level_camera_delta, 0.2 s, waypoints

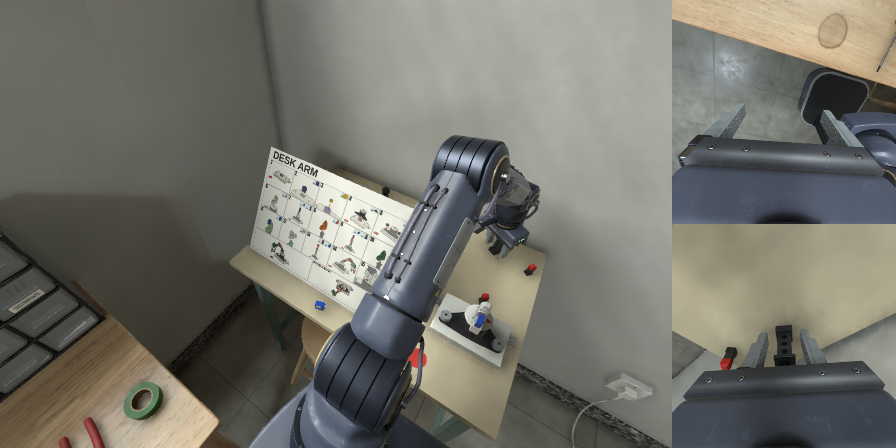R 455 690 542, 19 98 8, -37 0 93, 46. L -445 480 -348, 0 100 0, 41 0 91, 110. Base. Camera 715, 0 74 67, 100 0 0

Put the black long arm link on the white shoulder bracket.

R501508501500500500500 B500500500
